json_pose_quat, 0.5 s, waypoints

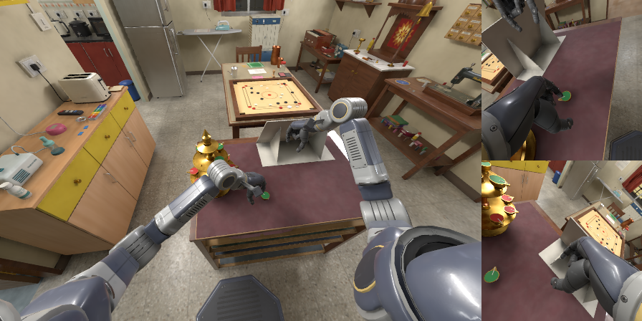R 563 -292 1066, -3 9 -100, 94 34 0, 31, tips 15 15 124, 15 78 125, 6 43 74, -10 40 66, -21 39 60. L 420 -123 943, -18 -15 -97, -67 75 1, 34, tips 15 -13 124, 15 -80 126, 7 -43 74, -10 -40 66, -22 -39 60. Base. Head -8 48. Camera 112 -12 1509, 66 -9 -74, -14 -99 0
{"right": {"position": [0.563, -0.292, 1.066], "rotation": [0.036, -0.573, -0.819, -0.027], "gripper": 0.031, "thumb": [0.015, 0.015, 0.124], "index": [0.015, 0.078, 0.125], "middle": [0.006, 0.043, 0.074], "ring": [-0.010, 0.040, 0.066], "little": [-0.021, 0.039, 0.060]}, "left": {"position": [0.420, -0.123, 0.943], "rotation": [0.112, 0.354, -0.928, 0.037], "gripper": 0.034, "thumb": [0.015, -0.013, 0.124], "index": [0.015, -0.080, 0.126], "middle": [0.007, -0.043, 0.074], "ring": [-0.010, -0.040, 0.066], "little": [-0.022, -0.039, 0.060]}, "base": [0.000, 0.000, 0.000], "head": [-0.141, 0.836]}

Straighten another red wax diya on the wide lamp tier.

{"right": {"position": [0.563, -0.292, 1.067], "gripper": 0.030, "index": [0.015, 0.077, 0.125], "middle": [0.006, 0.043, 0.075], "ring": [-0.010, 0.041, 0.066], "little": [-0.022, 0.040, 0.059]}, "left": {"position": [0.466, -0.175, 0.887], "rotation": [0.123, 0.306, -0.943, 0.043], "ring": [-0.010, -0.040, 0.065], "little": [-0.021, -0.039, 0.060]}, "base": [0.000, -0.001, 0.000], "head": [-0.139, 0.836]}
